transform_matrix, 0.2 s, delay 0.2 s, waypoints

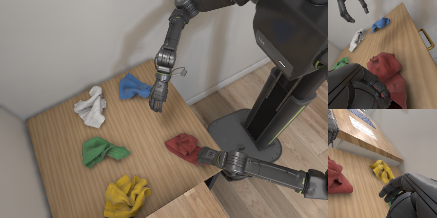R 517 -102 968, 12 13 -98, 67 72 18, 49, tips 12 8 105, 18 70 106, 3 70 105, -11 71 102, -23 73 92. L 430 157 868, 3 -5 -100, -55 83 -5, 0, tips 14 -39 102, 19 -49 105, 3 -45 104, -10 -43 102, -24 -44 92. Base. Camera 627 375 1802, -11 -48 -87, -92 38 -9
right matrix: -0.728 0.675 0.122 0.517 0.686 0.716 0.129 -0.102 0.000 0.178 -0.984 0.968; gripper: 0.049; thumb: 0.012 0.008 0.105; index: 0.018 0.070 0.106; middle: 0.003 0.070 0.105; ring: -0.011 0.071 0.102; little: -0.023 0.073 0.092
left matrix: -0.835 -0.549 0.029 0.430 -0.550 0.834 -0.045 0.157 0.001 -0.054 -0.999 0.868; gripper: 0.000; thumb: 0.014 -0.039 0.102; index: 0.019 -0.049 0.105; middle: 0.003 -0.045 0.104; ring: -0.010 -0.043 0.102; little: -0.024 -0.044 0.092
base: 0.000 0.000 0.000

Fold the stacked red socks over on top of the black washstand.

right gripper: 0.050; thumb: 0.012 0.009 0.105; index: 0.018 0.071 0.106
left matrix: -0.837 -0.547 0.022 0.440 -0.547 0.836 -0.036 0.142 0.001 -0.043 -0.999 0.893; thumb: 0.015 -0.051 0.096; index: 0.017 -0.038 0.101; middle: 0.003 -0.042 0.103; little: -0.023 -0.045 0.092
